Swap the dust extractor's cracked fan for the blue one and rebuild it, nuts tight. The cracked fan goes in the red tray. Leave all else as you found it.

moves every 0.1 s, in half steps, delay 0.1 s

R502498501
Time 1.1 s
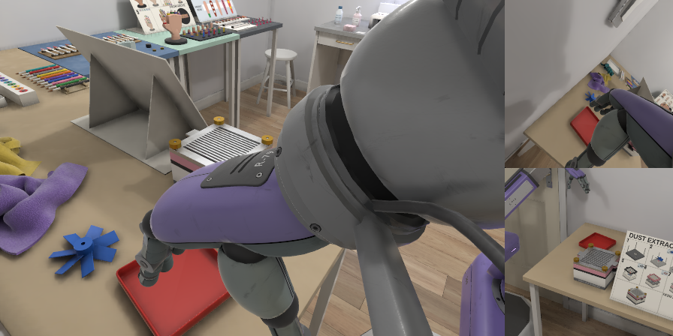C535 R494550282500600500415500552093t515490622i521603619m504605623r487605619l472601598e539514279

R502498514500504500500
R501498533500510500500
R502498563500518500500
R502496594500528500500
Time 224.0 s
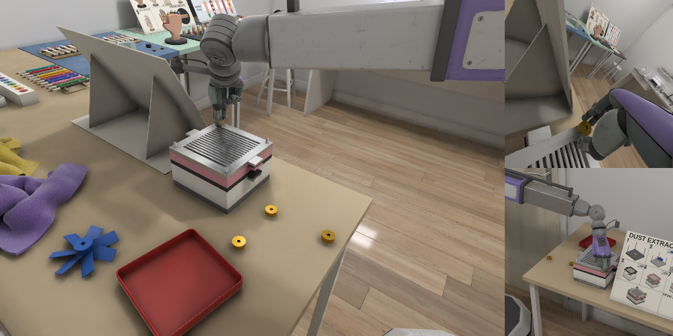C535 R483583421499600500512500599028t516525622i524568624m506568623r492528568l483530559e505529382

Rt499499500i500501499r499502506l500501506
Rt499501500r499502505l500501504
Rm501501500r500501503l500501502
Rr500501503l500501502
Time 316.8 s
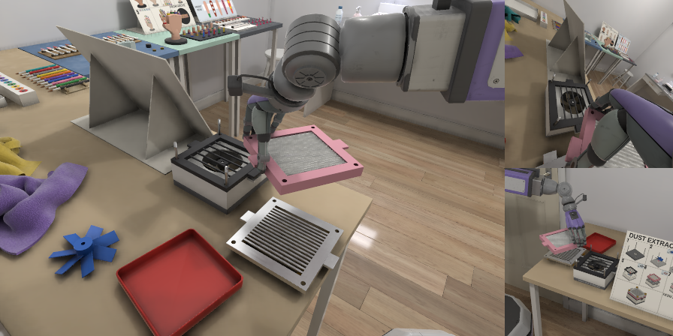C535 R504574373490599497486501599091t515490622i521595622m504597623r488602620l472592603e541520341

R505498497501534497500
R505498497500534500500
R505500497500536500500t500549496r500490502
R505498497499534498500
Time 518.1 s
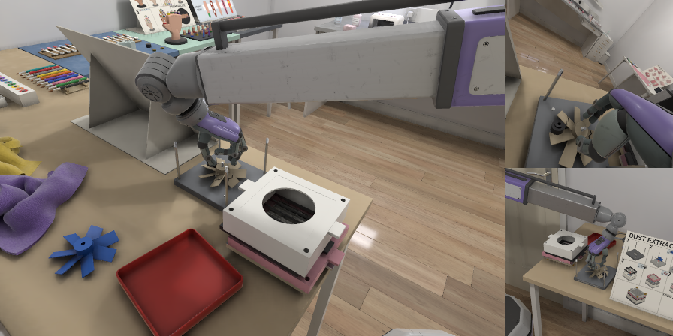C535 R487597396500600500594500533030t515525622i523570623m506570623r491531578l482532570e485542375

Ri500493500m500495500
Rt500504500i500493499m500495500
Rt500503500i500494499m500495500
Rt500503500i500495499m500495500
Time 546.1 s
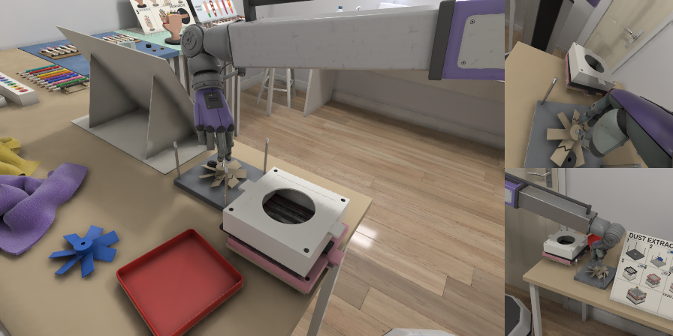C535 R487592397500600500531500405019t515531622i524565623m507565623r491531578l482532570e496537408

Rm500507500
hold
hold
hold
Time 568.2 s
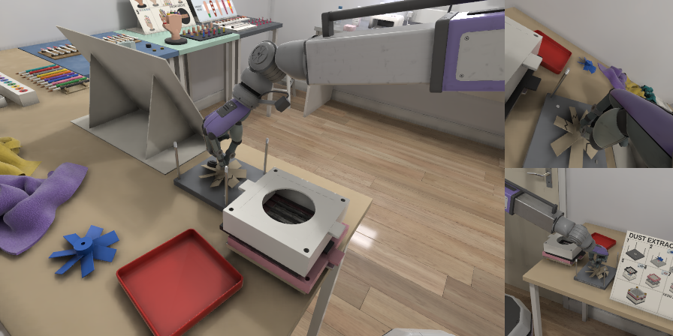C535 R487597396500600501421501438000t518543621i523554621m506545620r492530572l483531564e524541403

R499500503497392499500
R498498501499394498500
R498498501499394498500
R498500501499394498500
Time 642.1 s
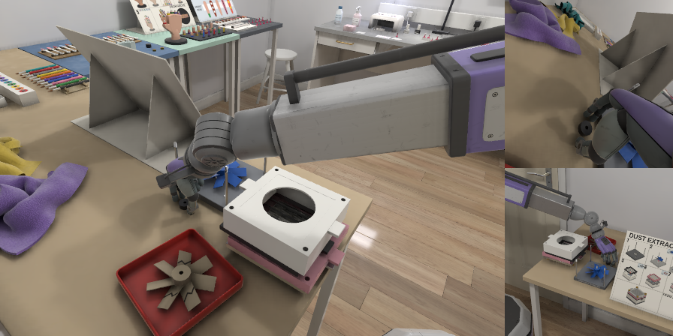C535 R469609374500600500440500580037t515521622i524573623m507574623r492532578l482533570e512551348

Rt500505500i500495500m500495500
Rt500504500i500495500m500495500
Rt500504500i500495500m500495500
Rt500505500i500495500m500495500
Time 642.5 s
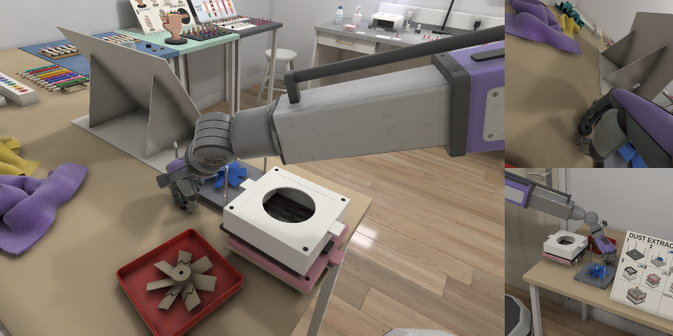C535 R469609374500600500440500580027t515525622i524567623m507567623r492532578l482533570e512551348

Rt500505500i500494499m500495500
Rt500505500i500495499m500495500
Rt500502500i499500500m500499500
Rt500510497i499498500m499496498r500499498l501499499
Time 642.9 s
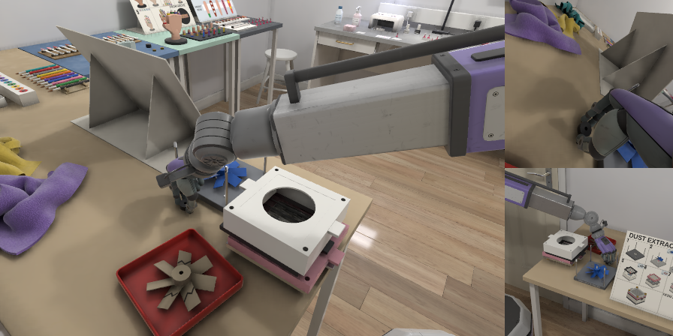C535 R469609374500600500440500580020t515526623i524561623m507562623r492532578l482533570e512551348

Rt501518494i498493498m499493496r500499496l501499496
Rt502523491i498489497m499489495l502499496
Rt502521492r500499496l502499496
Ri499489497r500499496l502499496
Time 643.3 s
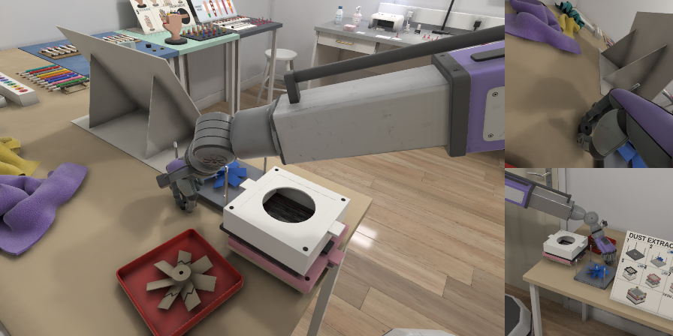C535 R469609374500600500440500580017t515529622i523561623m506561623r492531575l483531567e512551348

Rr500499496l501499496
Rr500499496l501499496
Rm500489495r500499496l501499496
hold
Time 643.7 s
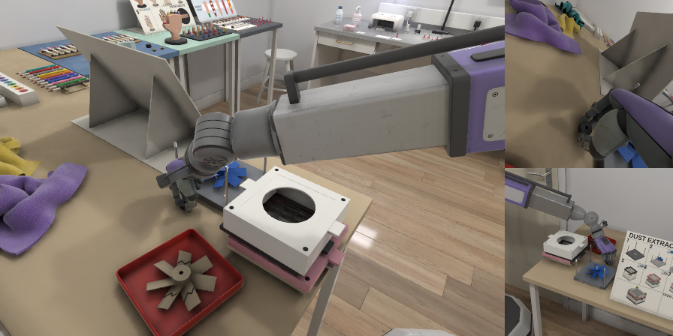C535 R469609374500600500440500580017t515530622i524561623m506561623r492530572l484530562e512551348

R501496502r500499496l500500498
R501492502
R502490499r500499496l500501499
R502488499
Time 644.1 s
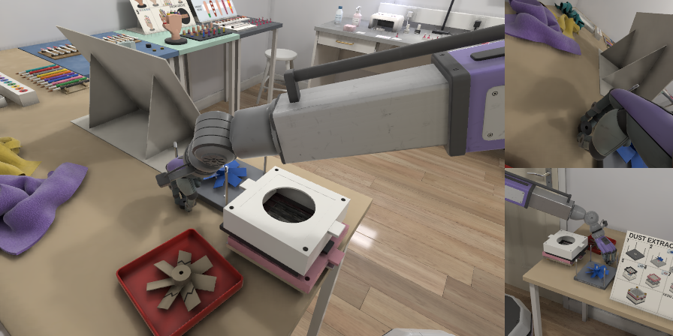C535 R469609374500600500440500580017t515530622i525561623m506561623r492528568l484530559e511550348

R503490501
Rr500500497l500501499
hold
hold
hold
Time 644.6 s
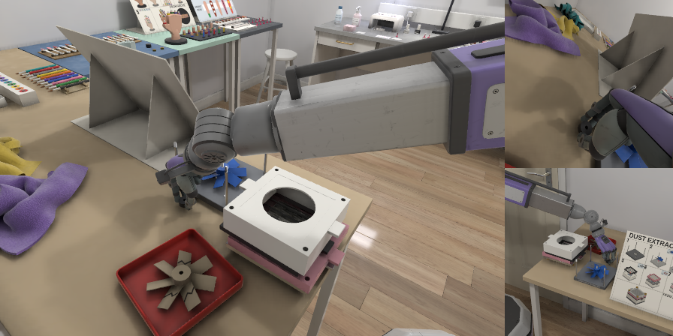C535 R469608374500600500440500580017t515530622i525561623m506561623r492528565l483531556e512549348

hold
R504490502500504500500
R508478505500506500500
R514466508500510500500
R522456513500514500500
R526448519500520500500
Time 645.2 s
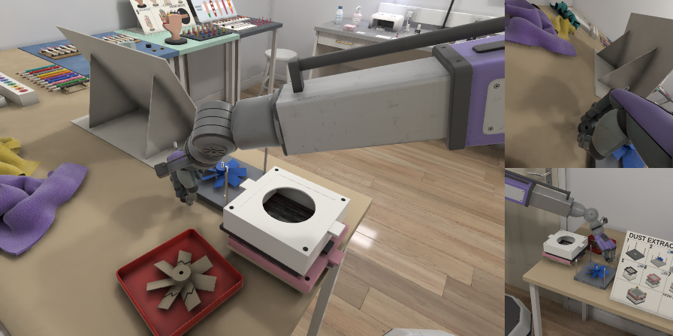C535 R470604375500600500444500583017t515530622i525561623m506561623r492528565l483531556e512546348

R527444525500522500500
R527450533500520500500
R525458534500514500500
R520470530500496500500t501520493i497489497r500501498
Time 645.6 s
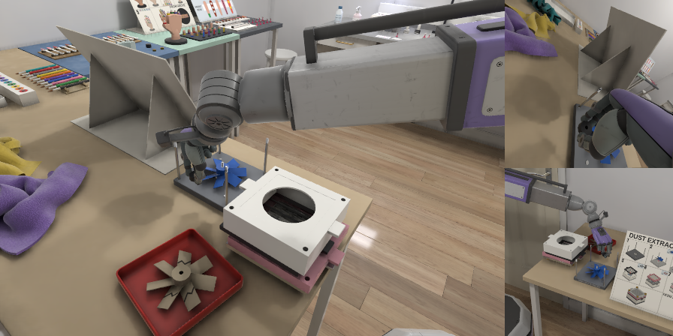C535 R475593380500600500456500590017t515530622i525561623m506561623r492528565l483531556e515537350

R516478523502476499500
R515488517502456499500
R512494512500444500500
R508496509498438501500
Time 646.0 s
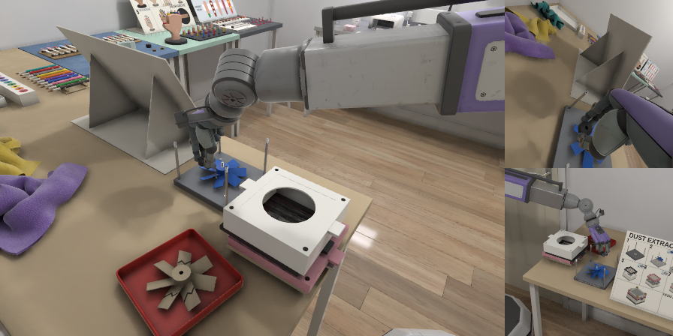C535 R479588385500600500439500579017t515529622i524561623m506561623r492529564l483531556e523533358

R507498507498436501500
R508498509500436500500
R508496509500436500500
R507496507498434501500
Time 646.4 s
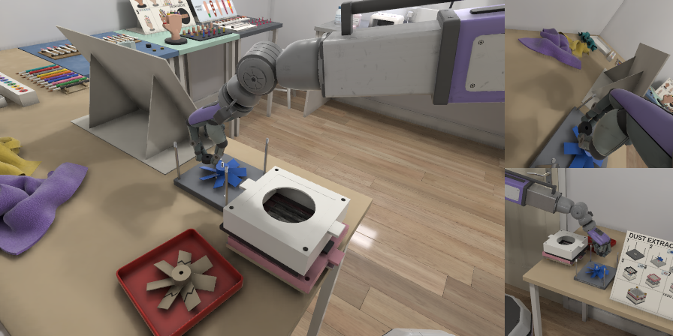C535 R480588386501600500413501549017t515529622i523561623m506561623r492529564l483531556e528532366

R507498507498434501500
R509498511498436501500
R510500513498436501500
R511500514498436501500
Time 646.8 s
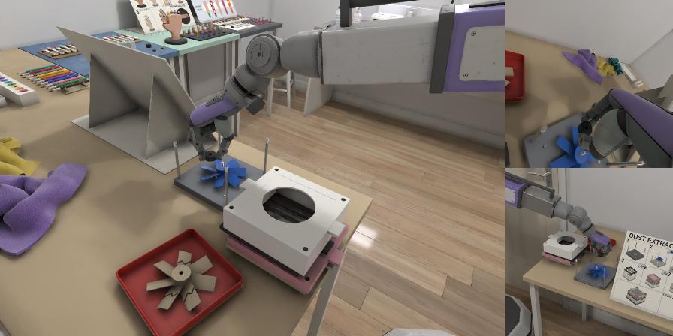C535 R481588388501600501400501503017t515529622i523561623m506561623r492529564l483531556e530532378

R511500514497436499500
R512500516497434499500
R513500518497434499500
R513500518497436499500
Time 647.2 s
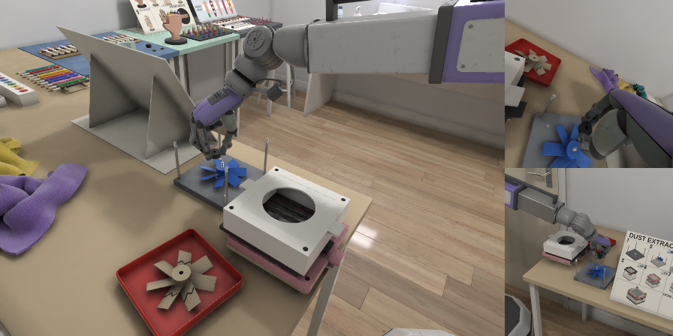C535 R483588391500600501409501458017t515529622i523561623m506561623r492529564l483531556e527533392

R513500518497438499500
R512500516497440499500
R511500514499446498500
R511500510499460498500
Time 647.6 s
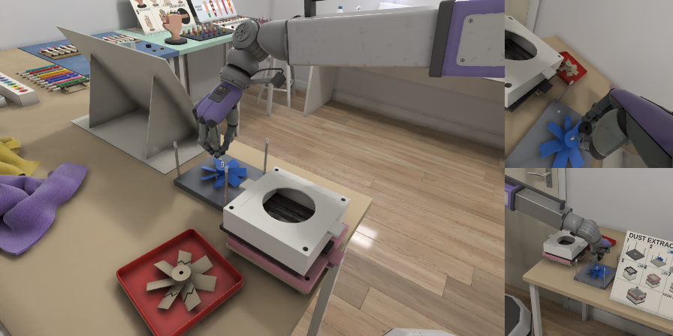C535 R486589395500600500441500419017t515529622i523561623m506561623r492529564l483531556e518534406

R509500506499474498500
R505498504500486500500
hold
hold
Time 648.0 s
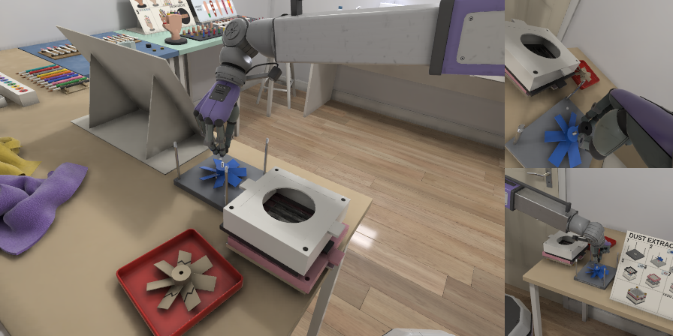C535 R487589396500600500456500410017t515529622i523561623m506561623r492529564l483531556e516534408

hold
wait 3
R502506499
R502514499
R502520499
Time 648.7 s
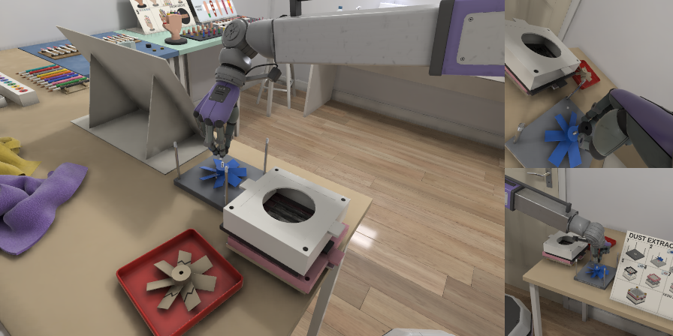C535 R487590396500600500456500410017t515529622i523561623m506561623r492529564l483531556e516534408

R501522497
R501518497
R502510499
R504504500
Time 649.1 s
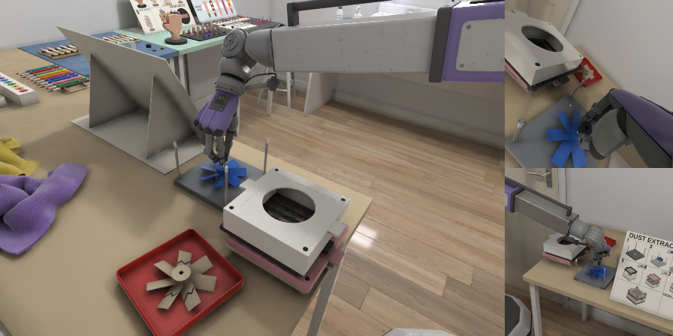C535 R487594396500600500456500410017t515529622i523561623m506561623r492529564l483531556e516538408

hold
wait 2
R500500500
R501502502
R501506502
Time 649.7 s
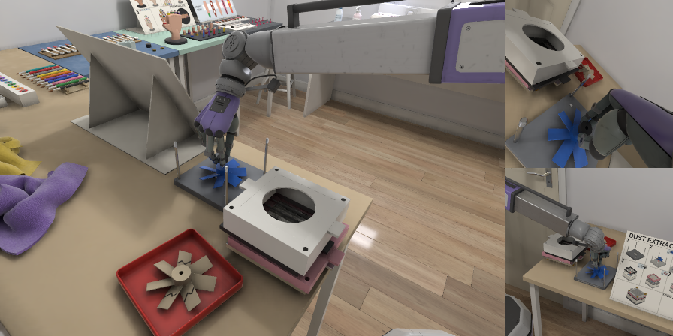C535 R487595396500600500456500410017t515529622i523561623m506561623r492529564l483531556e516539408

R503510501
R502510499
R502506499
hold
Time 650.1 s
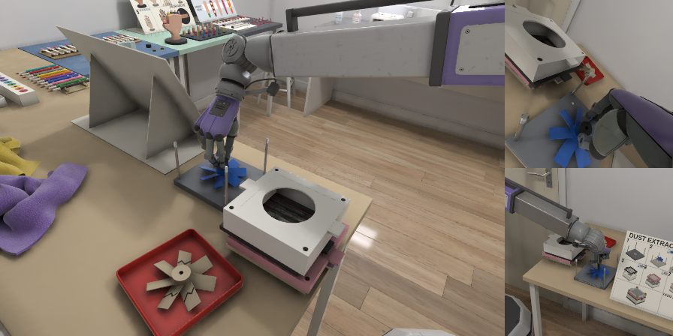C535 R487597396500600500456500410017t515529622i524561623m506561623r492529564l483531556e516541408

hold
R500500500500544500500
R500500500500590500500
R502500499500610500500
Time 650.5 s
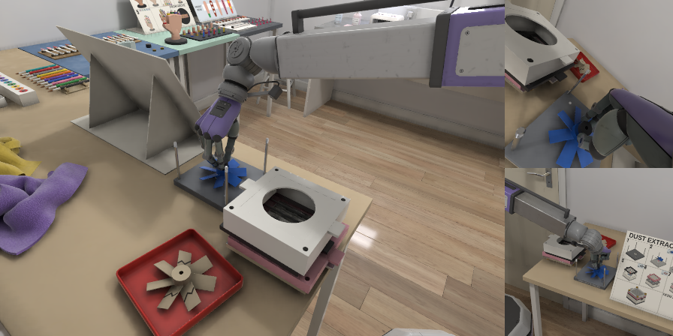C535 R487597396500600500438500422017t515529622i524561623m506561622r492529564l483531556e518541407

R500500500500610500500
R503500501501610502500
R503500501503608501500t504521493m499490496
R502500499503604501500
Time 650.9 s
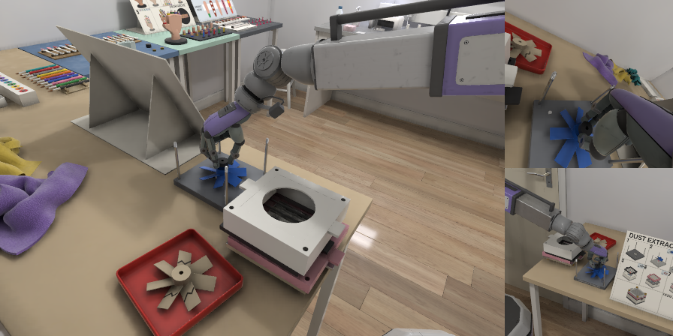C535 R487598396501600499401501490017t514529622i524561622m506561622r492529564l483531556e532541392

R502500499501596502500
R502500499501592502500
R502502499503590501500
R502502499503594501500
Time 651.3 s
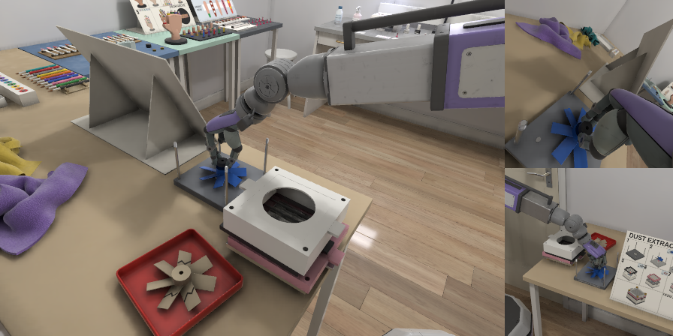C535 R487598396500600499417501556016t514530622i523561623m505561623r492529564l483531556e534540375

R500500500502602499500
R500500500502608499500
R500500500503610498500
R502500499502610499500
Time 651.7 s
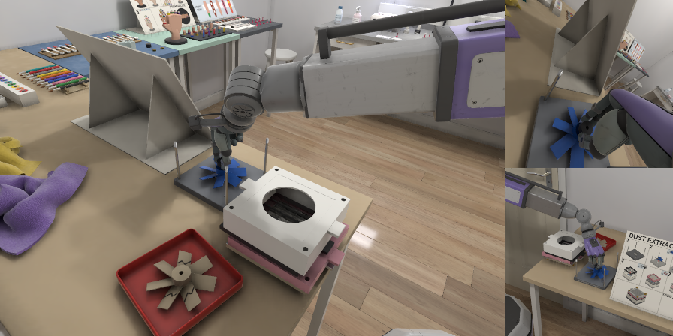C535 R487598397500600499477501597016t514530622i523561623m505562623r492529564l483531556e522540363

R500500500502610499500t504519493i498488496
R500500500502610499500
R502500499501610497500
R502500499499610498500
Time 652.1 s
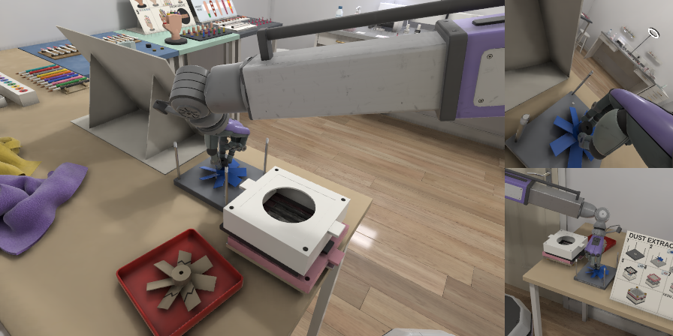C535 R487598397499600500554500584016t515530622i524561622m505562623r492529564l483531556e501541363

R500500500499610498500
R500500500499596498500
R500500500499558498500
hold
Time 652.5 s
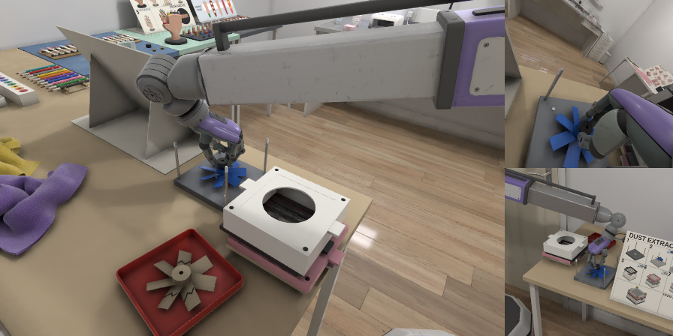C535 R487598397500600501596500528016t515530622i524561622m505562623r492529564l483531556e485542375

Rt502518493i498487496m501489495
hold
Rt501512496i498491498m500493497
R500496500500496500500t500503499i499498499m499498499r500500499
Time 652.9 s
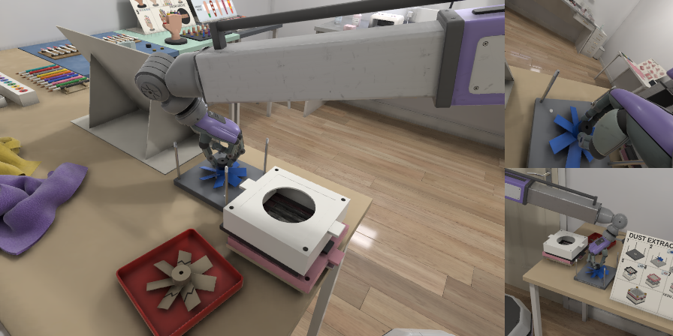C535 R487598396500600500597500525017t515530622i524562622m506562623r492529564l483531556e484542377

R500494500500480500500t500499500i500501500m499500500r500500499
R502496499498442501500m499500500r499500500
R502496499498408501500t500499500i500500499m500500499r499500500
R502496499501394502500t500499500i499500500m500501500r500500499
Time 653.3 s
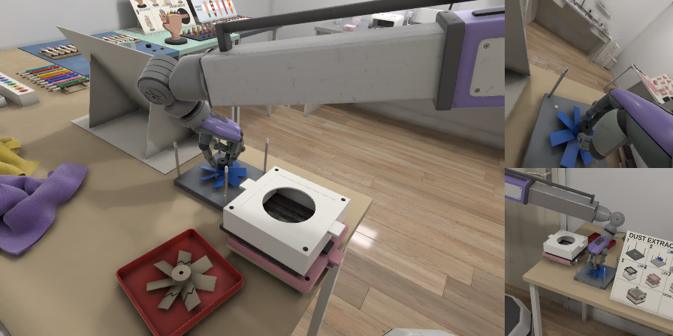C535 R487597396500600499586500551020t515529622i524564623m505564623r492529564l483531556e487542373

R502496499501392502500t500496500i500503500m500503500r500500499
R503496501501392502500t500495500i500506500m500507500r500500503l500500505
R503498501501390502500t500497500i500507500m501506500r500499506
R504498500501390502500i500504500r499502509l499500507
